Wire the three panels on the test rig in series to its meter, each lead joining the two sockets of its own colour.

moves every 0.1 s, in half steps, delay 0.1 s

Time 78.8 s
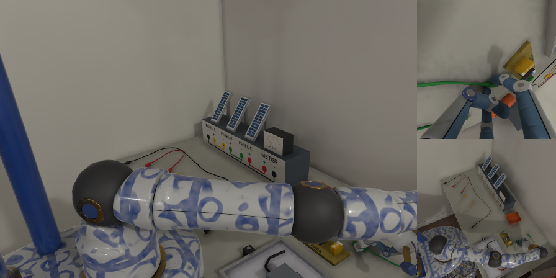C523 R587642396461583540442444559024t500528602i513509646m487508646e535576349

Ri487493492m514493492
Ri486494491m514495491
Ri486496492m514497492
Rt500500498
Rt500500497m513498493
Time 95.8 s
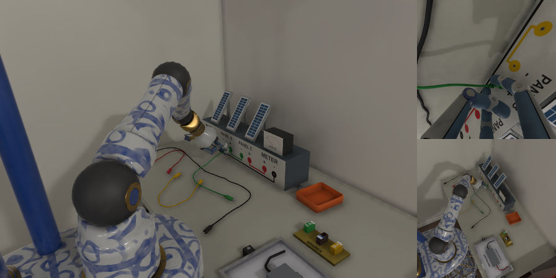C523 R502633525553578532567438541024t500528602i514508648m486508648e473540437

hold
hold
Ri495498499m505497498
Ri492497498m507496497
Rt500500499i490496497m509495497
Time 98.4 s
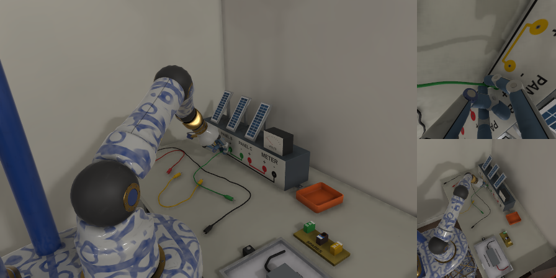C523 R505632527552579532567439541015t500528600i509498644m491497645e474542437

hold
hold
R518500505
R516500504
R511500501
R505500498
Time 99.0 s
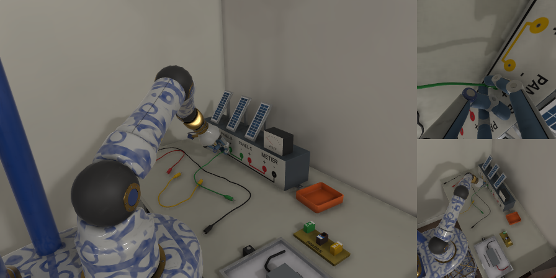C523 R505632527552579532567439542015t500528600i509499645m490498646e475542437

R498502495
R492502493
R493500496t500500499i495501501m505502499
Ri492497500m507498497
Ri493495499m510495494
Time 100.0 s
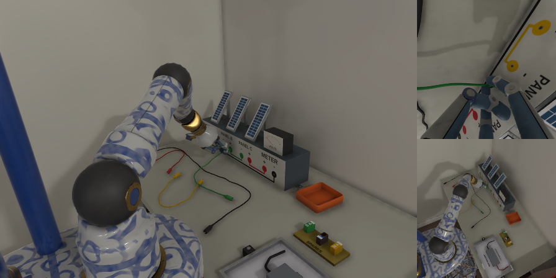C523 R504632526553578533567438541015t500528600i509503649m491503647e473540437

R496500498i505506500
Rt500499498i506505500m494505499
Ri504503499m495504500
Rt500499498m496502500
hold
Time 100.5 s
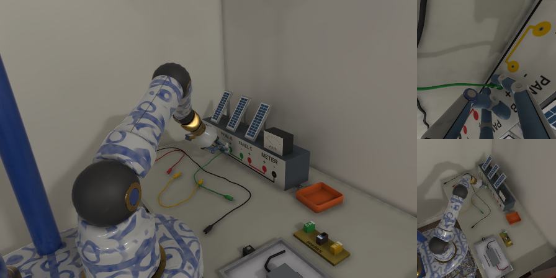C523 R503633526553578533567438541028t500528600i516510648m484509646e473540437

Ri501500499m499500500
Rt500500501i501500499
hold
Rt500501502
Rt500501502
hold
R498496499
R493486496
R485476490
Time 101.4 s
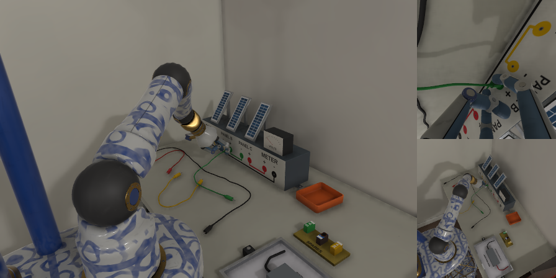C523 R503632526553578533567438541031t500529602i518510647m482510647e473540437

R469474478500502500500
R460478465500508500500
R466488445498522499500
R480496428498538499500
R498500408498554499500
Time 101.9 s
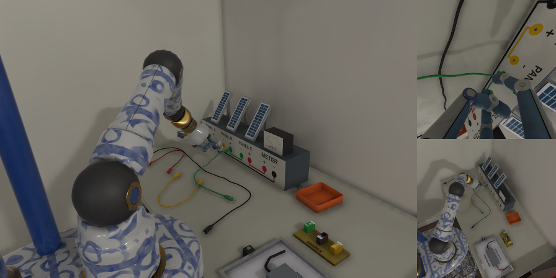C523 R496627518555578529569438536031t500529602i518510647m482510647e469531434

R509502396498566499500e494488494
R516500391498572499500e503492495
R520502388496576498500e506496497
R520500388496576498500e512496495
R522500389496576498500e520496493
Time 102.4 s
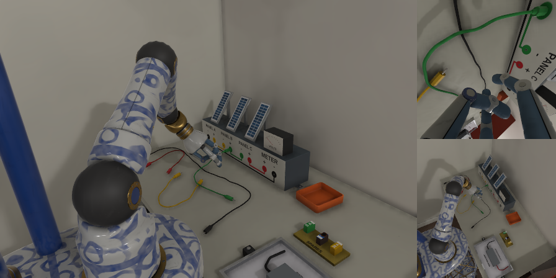C523 R498627490563578494577437491031t500528602i518510647m482510647e467527432

R522500398496570500500
R520502409496562500500
R516510433496546498500
R510518460498528499500
R504524484
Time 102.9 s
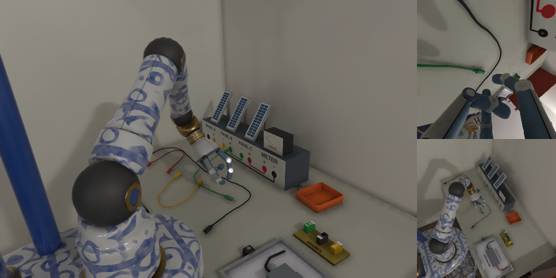C523 R503628463550577460559436451031t500529602i518510647m482510647e472525430

R501524494499504502500
R499516497
hold
hold
R500500500
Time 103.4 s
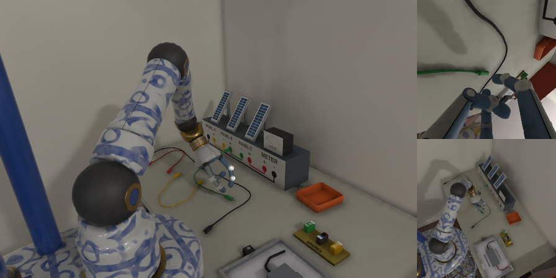C523 R504633461547577457557436448031t500529602i518510647m482510647e473528431

R502506501
R502516501
R502526501500498500500
R501530503
R501526503
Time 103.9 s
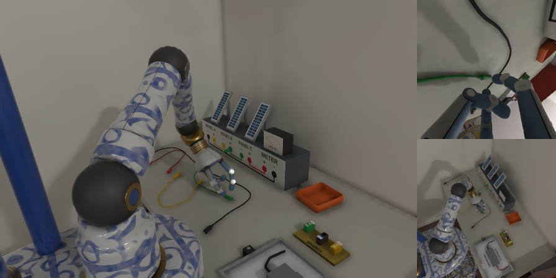C523 R504637461548577457557436449031t500528602i518510647m482510647e473530432

R502522501
R501514498
R501508498
hold
R500500500
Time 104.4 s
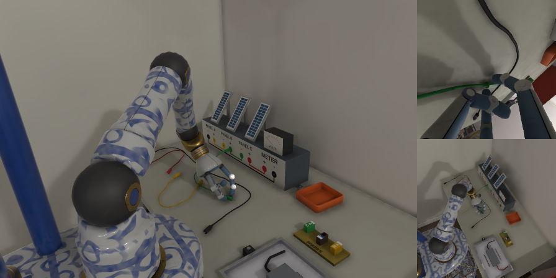C523 R504641461548577457557436449031t500529602i518510647m482510647e473534434

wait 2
R500500500i489494496m510494497
Ri486492493m514492493
Ri486492493m514492493
Ri487493492m514493492
Ri486495491m515495491
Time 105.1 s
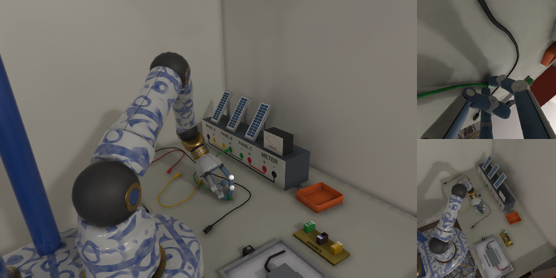C523 R504641462548577457557436449020t500529602i511505644m488505644e473534434

Rm515497492
Ri486497492
hold
Rt500499498
hold
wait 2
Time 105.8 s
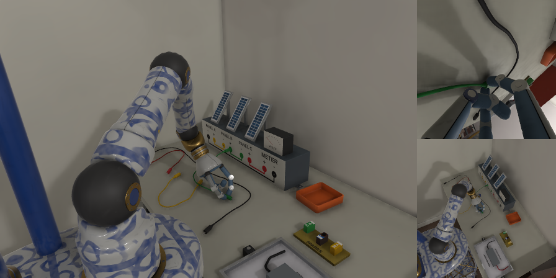C523 R504641462548577457557436449018t500528600i511503643m488504643e473533434

R500490500
R500476500e505486491
R500448500e503468481
R501428503500496500500e497456476
R500434516500486500500e491460479
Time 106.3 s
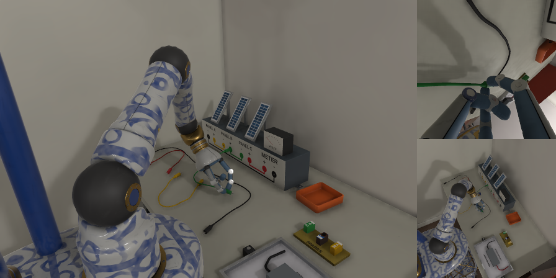C523 R504633462548577458557436449018t500527600i511503643m488503643e474530432

R501454532500472500500e489474487
R503476554500452500500
R504492568501436498500
R505498578501428498500
R509500580501426498500
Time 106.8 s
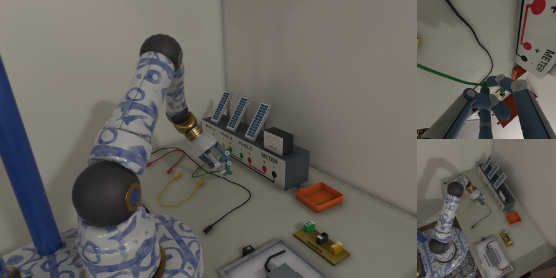C523 R505625475561577480573436476018t500527600i511503643m489503643e470523429

R511500581503424499500
R510500583502424501500e513488489
R510500578502428501500e522492489
R514500571503434499500
R514498553503450499500
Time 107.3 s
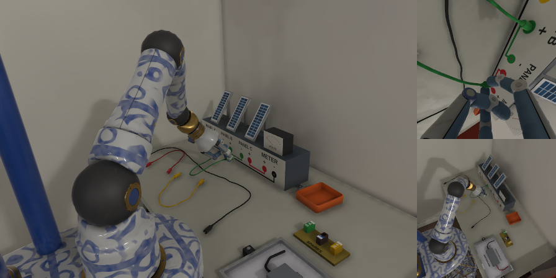C523 R507625498561577521572436527018t500528600i511503643m489503643e472521427

R517498536502468501500
R519500524
R517500514502496501500
R511500506
hold
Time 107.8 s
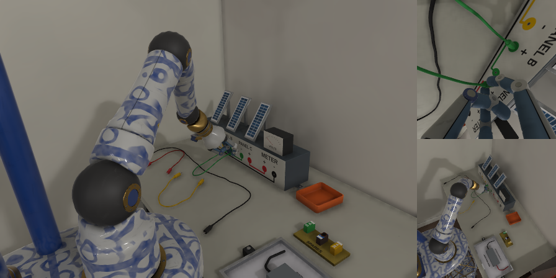C523 R511625506555577533565436540018t500527600i511503643m488503643e476522426

hold
R500500500
hold
R499508502t500501501
R500516504t500501502
R501524510
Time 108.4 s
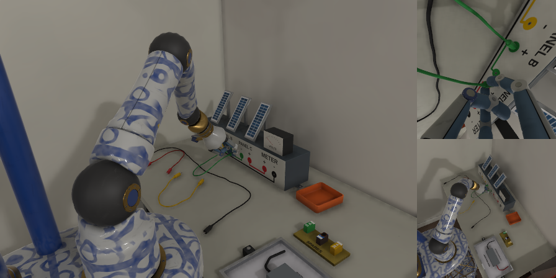C523 R511626506555577533565436540018t500528601i511503643m488503643e476522427

R502526513t500500499
R503524511t500499497
R504516509
R505510507
R506504506
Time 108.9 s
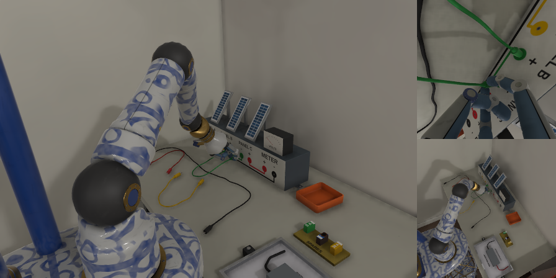C523 R512632509555577533565436540018t500528599i511503643m488503643e476528430

R507500504
R509500505
R511500506
R511498506
R512498507
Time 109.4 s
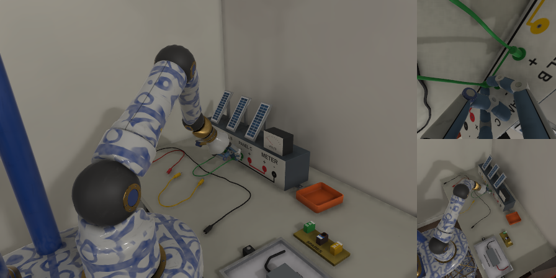C523 R515632511555577533565436540018t500527599i511502642m489503643e477529431

R516498509
hold
R510500503
hold
hold
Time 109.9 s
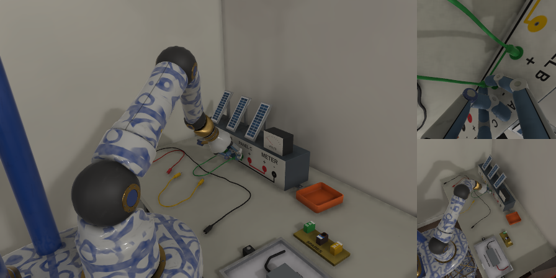C523 R516632512555577533565436540018t500527599i511499641m489499641e478530431

R511500501
R512500502
R514500503
R511500504
hold
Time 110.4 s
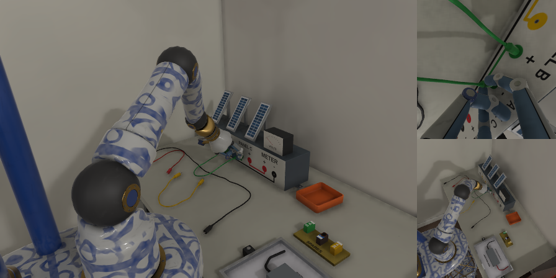C523 R517632512555577534565436540018t500527599i511498641m489499641e479530431

hold
hold
R503502499
R496504495
R494504494
R496502495
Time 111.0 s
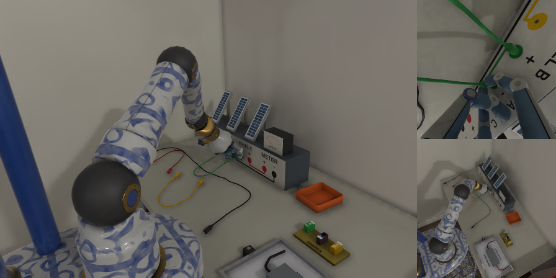C523 R516632512555577533565436540018t500527599i512499641m489500642e478530431

hold
R498500499
hold
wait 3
Ri506504499m494504499
hold
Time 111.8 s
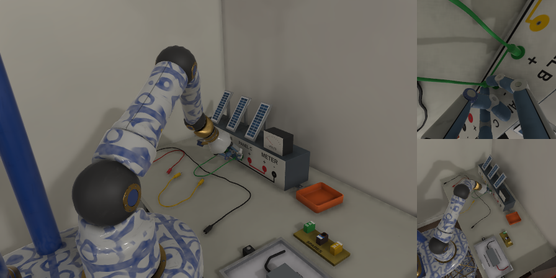C523 R516632511555577533565436540018t500527599i512502642m489502643e478530431

Ri507503499m494504499
Rt500500501i507504499m494504499
Ri505505503m494505503
Rt500501502i501504504m498504504
Rt500501503i497502503m502501503
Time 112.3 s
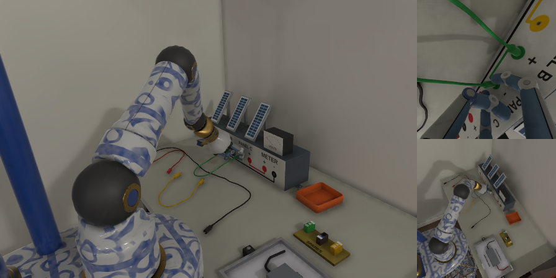C523 R516632511555577533565436540032t500528600i520508642m480509643e478530431

Ri497501502m502501502
Ri499501502m501500502
Ri500501502m500501502
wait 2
R489500494
R480502487
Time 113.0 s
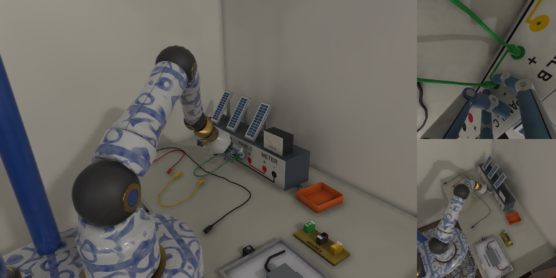C523 R516632511555577533565436540032t500528603i519510646m481511647e478530431

R480502487
R489502492
R495502497
hold
hold
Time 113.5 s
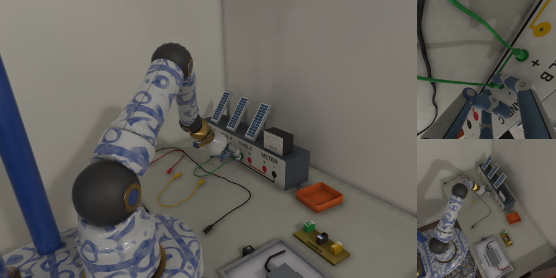C523 R512633509555577534565436540032t500529603i518510647m481511647e476528431

hold
Ri493496501m507496500
Ri493497501m507496501
Ri493497501
Ri492496499m508496499
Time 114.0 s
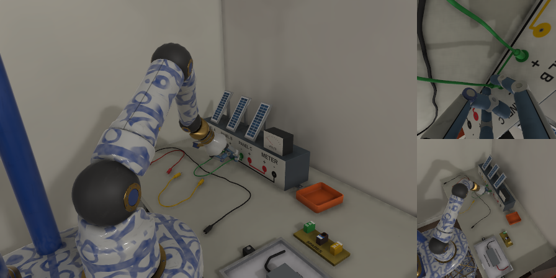C523 R512633509555577533565436540024t500529603i514508648m486508648e476528431

hold
hold
Ri495497498m506497498
Ri493496497m508495497
Ri491495496m510494496
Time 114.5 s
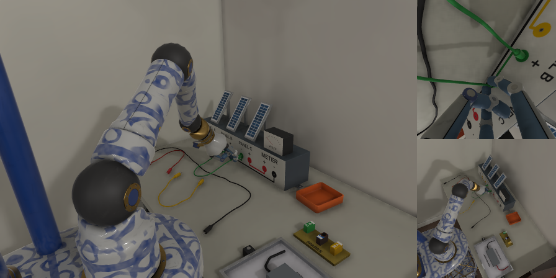C523 R512633509555577533565436540017t500528603i510505648m491505648e476528431

Ri489495495m512494495
Rt500499497i487496493m513495493
Ri485497492m513497493
hold
R504498502
R511498506
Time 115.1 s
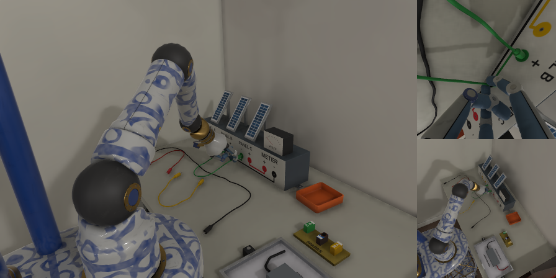C523 R512633509555577533565436540015t500528600i509503648m492503648e476528431

R516496509
R519496511t500500501i497505499m502505499
R522496510t500501502i496510500m504511500
R523496508i497512502m502513501
R523496508i498513503m501513502
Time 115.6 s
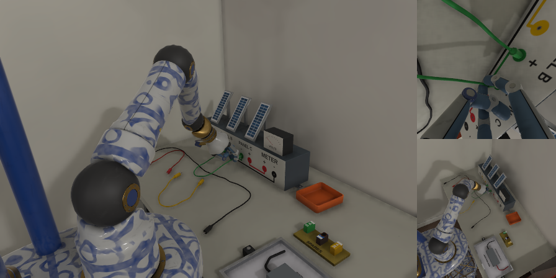C523 R514633511554577533566436540015t500528601i509498645m491497645e477530431

R523496508t500500498i499513504m500514504
Rt500499498i499513504
R513498505
R508502502
R499502497
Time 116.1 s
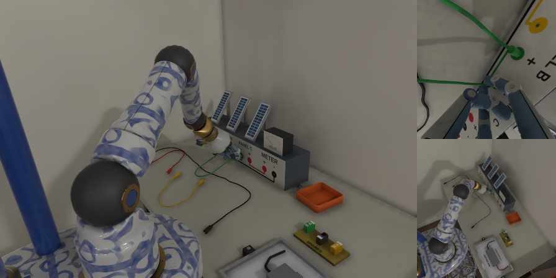C523 R515632511554577533566436540015t500528600i508498646m490499646e478530431

R494504494e499498497
R492504493t500500501i498504499m504503499
R496500495t500501502i496502498m507500498
Ri495500496m510497496
Ri493498495m511496495
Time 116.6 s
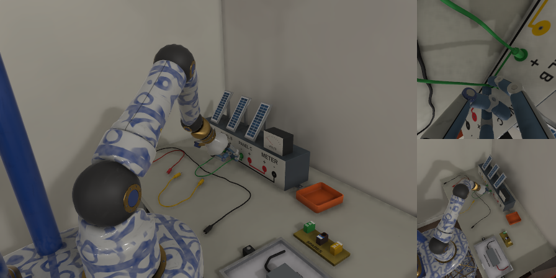C523 R513633510555577533565436540018t500528601i510506648m491506648e477529430

Rt500500498i491497494m513494494
Ri503503499m498503499
Rt500499498i505506499m494505500
hold
Ri508506501m494505499
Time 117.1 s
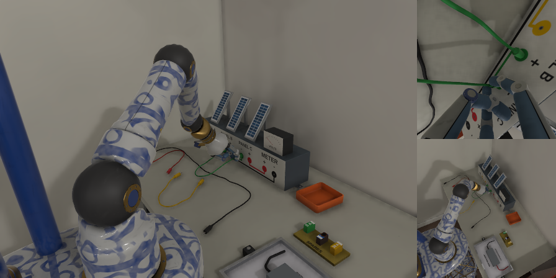C523 R513633510555577533565436540022t500528599i512509646m489508647e477529430

Rt500500501i505502501m493504500
Ri503500501m495502500
Rt500501502m497500500
Rt500501502i500499500
hold
Rt500500501
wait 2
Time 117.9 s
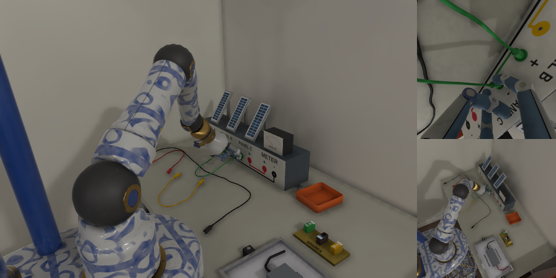C523 R513633510555577533565436540031t500528602i518511647m482511647e477529430

hold
R493488496
R483474489
R470452477500498500500
R461440463
R476452439499494502500
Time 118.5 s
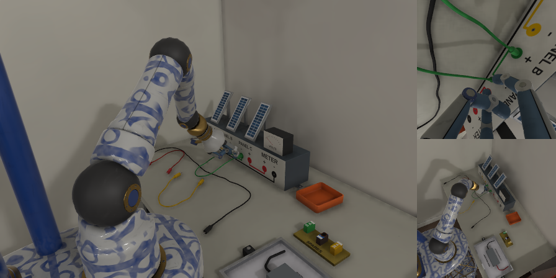C523 R509627507555577534565436540031t500528602i518511647m482511647e475523428

R499474418499490502500
R524490397496488503500
R539496382495484504500e519444431
R547498376495482504500e530450425
R548498371495482504500
